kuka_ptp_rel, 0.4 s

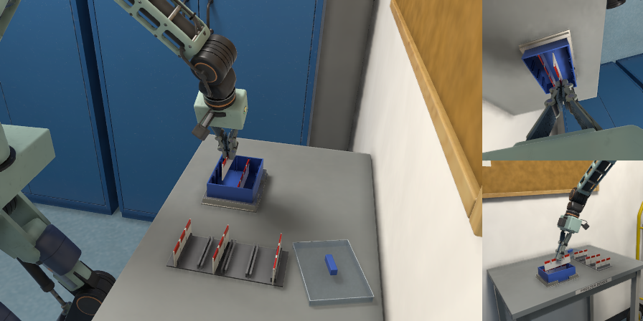R joints -5 30 2 102 33 48 78, 528 179 109, 3 43 -90, -100 6 0, 1. Torso joints 321. Base. Camera 677 -672 608, -12 85 -52, 99 15 2

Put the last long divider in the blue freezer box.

PTP_REL {A1 -0.07, A2 0.81, A3 0.18, A4 0.06, A5 0.31, A6 -0.86, A7 -0.38}
GRIP(0.0)
